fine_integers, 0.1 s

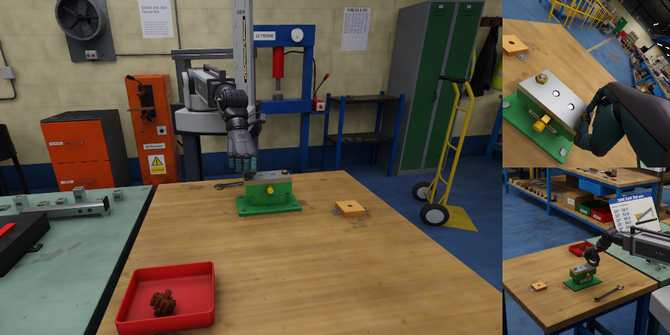R 597 292 93, 0 -1 -100, 93 37 0, 6, tips 18 30 104, 18 65 104, 6 36 86, -8 31 78, -19 32 70. Base. Camera 1295 414 394, -92 -15 -36, -15 99 -2
59680,29152,9279,17526,25980,-63,558,1761,3009,10434,1839,6508,10435,616,3626,8649,-848,3142,7780,-1862,3193,7018,0,0,0

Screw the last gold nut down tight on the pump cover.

59581,29144,9067,17481,26054,-97,583,1752,2924,10418,1786,6518,10534,613,3642,8674,-880,3142,7718,-1821,3209,7047,1,-8,0
